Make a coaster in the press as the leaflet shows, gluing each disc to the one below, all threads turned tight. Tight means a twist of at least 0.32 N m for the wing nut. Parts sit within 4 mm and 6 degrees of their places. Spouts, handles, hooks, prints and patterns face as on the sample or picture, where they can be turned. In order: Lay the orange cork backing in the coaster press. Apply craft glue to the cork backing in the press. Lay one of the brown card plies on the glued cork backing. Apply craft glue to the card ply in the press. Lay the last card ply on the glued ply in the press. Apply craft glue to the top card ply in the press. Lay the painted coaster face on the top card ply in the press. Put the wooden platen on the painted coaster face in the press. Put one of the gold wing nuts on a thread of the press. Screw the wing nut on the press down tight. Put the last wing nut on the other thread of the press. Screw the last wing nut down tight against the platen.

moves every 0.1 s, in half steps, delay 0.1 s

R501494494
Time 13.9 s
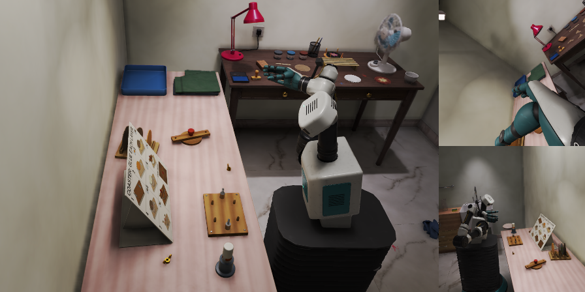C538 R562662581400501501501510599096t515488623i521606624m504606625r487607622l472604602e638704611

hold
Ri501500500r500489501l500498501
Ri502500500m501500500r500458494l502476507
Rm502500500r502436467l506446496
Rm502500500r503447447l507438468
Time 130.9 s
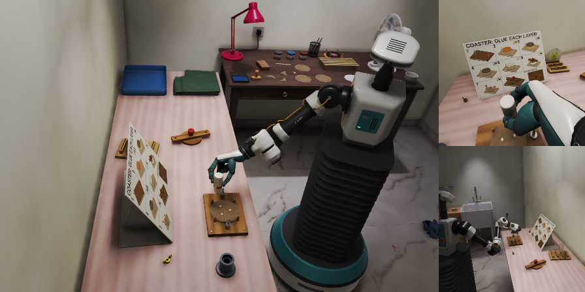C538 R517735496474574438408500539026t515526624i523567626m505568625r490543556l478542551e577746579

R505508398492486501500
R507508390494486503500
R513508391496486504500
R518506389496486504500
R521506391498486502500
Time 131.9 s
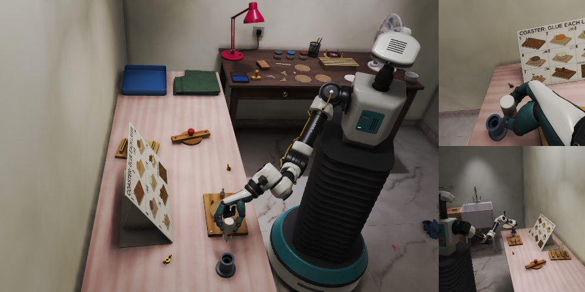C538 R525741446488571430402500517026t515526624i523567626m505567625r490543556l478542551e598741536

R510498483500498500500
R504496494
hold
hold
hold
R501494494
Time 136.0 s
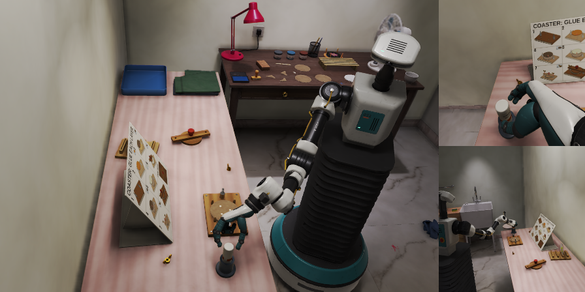C538 R525746437490575434401500515041t515519625i524575626m507575626r490540566l479539559e600734528

R477458598492492499500t500503499i500497499m500498499
R471462606492490499500t501507498i500496499m499496499r500500499l500500499
R467460608492488501500t500500499i500499500m500499500r500500501l500499500
R467458606494486501500t500504499i500496499m500496499r500500499l500500499
R469454606498486502500t500507498i499495499m500495498r500500497l500500498
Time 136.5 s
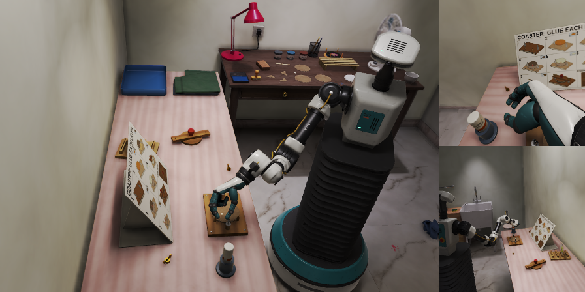C538 R519736460495570429400501508015t515532623i524563625m506563625r490540565l479539559e588743548

R471452602502486502500t500501501i500499500m500499500r500500501l500500501
R475450598506488503500t500499500m500500501r500500501l500500501
R481456579506490501500t500497502r500500502
R489468553506494501500t500501500i500499500m500499500
R496480528504496500500t500500501i500500501m500500501
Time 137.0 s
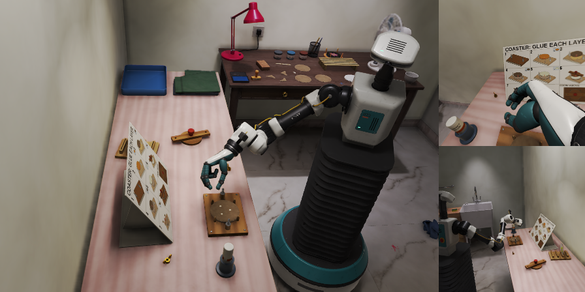C538 R512725483501571430400499498012t515533623i524561625m506561625r490540566l478539559e567735580

R501490512m500501500
R502494504i500501500m500501500
Rt500499500
hold
hold
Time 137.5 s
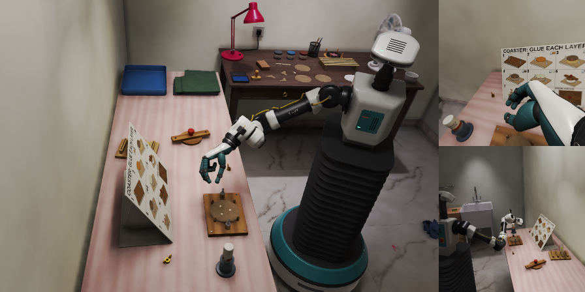C538 R511724487502573431400499496013t515533624i523561625m506561625r490540566l478539559e564730586

hold
B500497497
R502496500 B499490489
B498480478
B497470467
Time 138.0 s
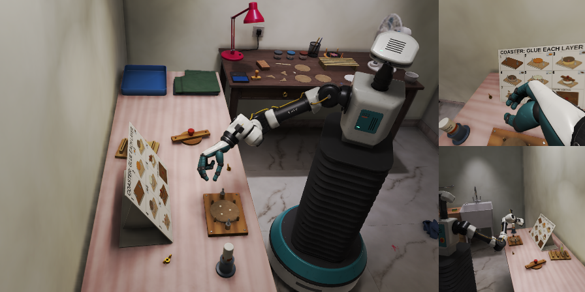C538 R507723491500573431400499498013t515533624i523561625m506561625r490540566l478539559e562730588

B496462458
B495457452
B495455450
B495455450
B495459454
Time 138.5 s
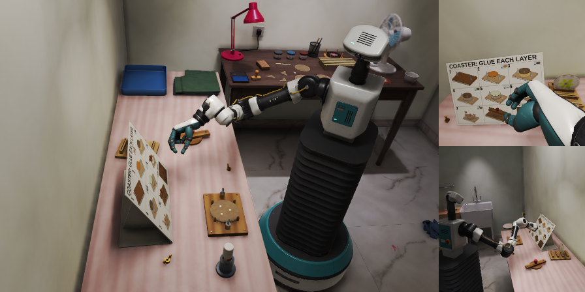C538 R474724531489573432401499515013t515533624i523561625m506561625r490540566l478539559e547730616

B496466461
B497474470
B498483481
hold
hold
